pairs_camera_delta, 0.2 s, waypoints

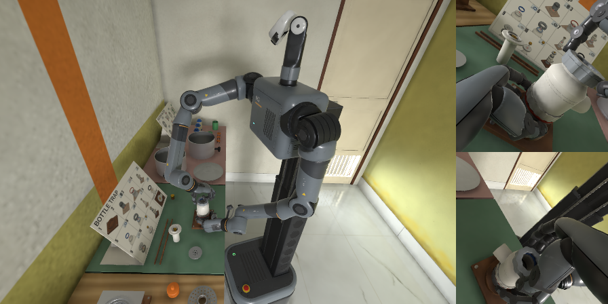R -128 242 1044, -4 83 55, 86 -25 44, 64, tips 17 7 124, 27 87 125, 6 87 125, -13 40 67. L -128 343 1098, -45 -15 88, 86 -35 38, 35, tips 17 -12 124, 27 -82 125, 6 -45 64, -14 -43 57. Base. Camera 930, 4 -84 -54

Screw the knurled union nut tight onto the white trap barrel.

R: position x=-1 y=+0 z=+0 rotation rx=+0.2 ry=-1.7 rz=-0.7 grip=+1 thumb thumb_x=+0 thumb_y=+0 thumb_z=+0 index index_x=+0 index_y=+0 index_z=+0 middle middle_x=+0 middle_y=+1 middle_z=+0 ring ring_x=+0 ring_y=+0 ring_z=+0 | L: position x=+0 y=+0 z=+0 grip=-15 thumb thumb_x=+6 thumb_y=-33 thumb_z=-7 index index_x=-3 index_y=+31 index_z=-8 middle middle_x=+0 middle_y=+1 middle_z=+1 ring ring_x=+0 ring_y=+0 ring_z=+0 | base forward=+0 left=+0 turn_left=+0.0
